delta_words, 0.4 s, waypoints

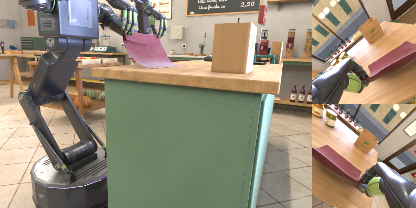R -114 -74 989, 4 100 -2, 88 -4 -48, 0, tips 16 40 124, 22 54 125, 4 52 125, -13 47 122, -28 49 110. L 8 -76 1194, 4 100 -2, -88 5 48, 0, tips 15 -39 124, 21 -54 126, 4 -53 124, -13 -48 122, -28 -50 110. Camera 948, 1 23 97, 100 -2 0

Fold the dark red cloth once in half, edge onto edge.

R left 50 up 67 away 27 tipnear 1 tipright 1t500509497i499493497m500498499l500500500 L left 48 up 70 away 29 tipaway 0t501489496i499508497m500501500l500499500
